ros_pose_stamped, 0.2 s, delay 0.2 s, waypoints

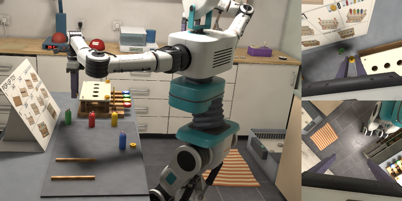R 346 -371 313, 0 0 -100, 0 100 0, 128. L 442 409 133, -1 1 -100, 62 -78 -1, 25. Base. Camera -763 1410 693, 57 -75 -35, -78 -63 7
right_pose: {position: {x: 0.3458, y: -0.3713, z: 0.3126}, orientation: {x: 0.000, y: 1.000, z: -0.001, w: 0.000}}
right_gripper: {position: 0.1280}
left_pose: {position: {x: 0.4420, y: 0.4088, z: 0.1335}, orientation: {x: -0.945, y: -0.328, z: 0.002, w: 0.003}}
left_gripper: {position: 0.0248}
base: {forward: 0.0000, left: 0.0000, turn_left: 0.000}

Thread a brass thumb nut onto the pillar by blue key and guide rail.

right_pose: {position: {x: 0.3453, y: -0.3727, z: 0.3120}, orientation: {x: 0.000, y: 1.000, z: 0.000, w: 0.000}}
left_pose: {position: {x: 0.5172, y: 0.3154, z: 0.1435}, orientation: {x: -0.864, y: -0.504, z: -0.002, w: 0.000}}
left_gripper: {position: 0.0009}
